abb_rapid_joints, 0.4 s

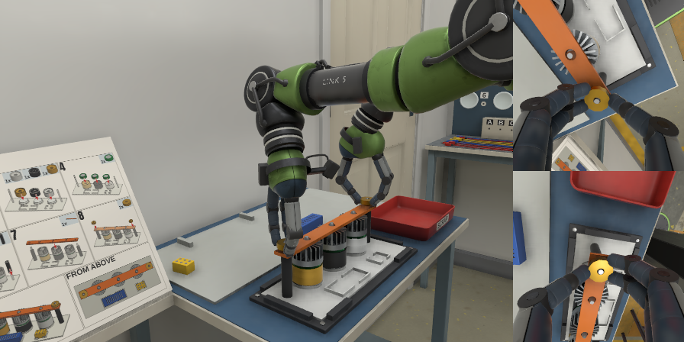R joints -30 -14 98 -10 -51 -162, 387 -71 104, -10 -3 -99, -96 -27 11, 18, tips 0 -17 144, 12 19 146, -12 17 145. L joints -7 -7 92 -18 -114 -34, 384 205 103, 8 -7 -100, -78 61 -10, 20, tips 0 19 145, 12 -18 146, -12 -18 146. Torso joints 844. Base. Camera 2 701 375, 64 -73 -24, -75 -66 -4
T_ROB_R: MoveAbsJ [-29.5,-13.7,98.1,-10.4,-51.2,-162.1], vmax, fine, tool0;
T_ROB_R: g_MoveTo 18.3;
T_ROB_R: Set_thumb [0.0,-17.4,143.6];
T_ROB_R: Set_index [11.5,18.8,145.6];
T_ROB_R: Set_middle [-11.5,17.3,145.5];
T_ROB_L: MoveAbsJ [-7.1,-6.6,91.5,-18.1,-113.6,-34.0], vmax, fine, tool0;
T_ROB_L: g_MoveTo 19.5;
T_ROB_L: Set_thumb [0.0,18.7,144.9];
T_ROB_L: Set_index [11.5,-17.7,146.4];
T_ROB_L: Set_middle [-11.5,-18.1,146.2];
Set_torso [843.8];
Set_base [0.0,0.0,0.0];

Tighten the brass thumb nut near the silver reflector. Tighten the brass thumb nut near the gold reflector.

T_ROB_R: MoveAbsJ [-34.8,-10.2,95.1,-33.1,-73.1,-105.8], vmax, fine, tool0;
T_ROB_R: g_MoveTo 3.4;
T_ROB_R: Set_thumb [0.0,7.1,131.6];
T_ROB_R: Set_index [11.5,-2.3,137.6];
T_ROB_R: Set_middle [-11.5,-2.7,137.5];
T_ROB_L: MoveAbsJ [-11.0,-11.1,95.9,-32.5,-93.5,-74.3], vmax, fine, tool0;
T_ROB_L: g_MoveTo 4.9;
T_ROB_L: Set_thumb [0.0,5.8,140.0];
T_ROB_L: Set_index [11.5,-7.9,143.4];
T_ROB_L: Set_middle [-11.5,-9.3,143.5];
Set_base [0.1,-0.2,0.0];
